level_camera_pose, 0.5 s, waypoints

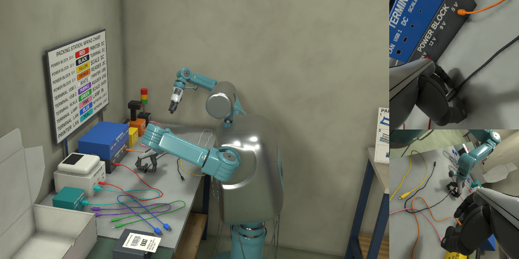R -89 777 2026, -25 97 5, -20 0 -98, 12, tips 18 28 106, 17 66 108, 6 43 74. L -200 977 1712, -3 98 -17, 98 0 -20, 12, tips 17 -27 106, 17 -66 108, 6 -43 74. Base. Camera 974, 2 40 92, 100 -4 0
R478694756475597505480500402012t500500500i500500500m500500500 L450744678497598483598500480012t500500500i500500500m500500500 B500500500

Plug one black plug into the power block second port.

R478694757 L450744678497598483598500480003t501495500i501508500
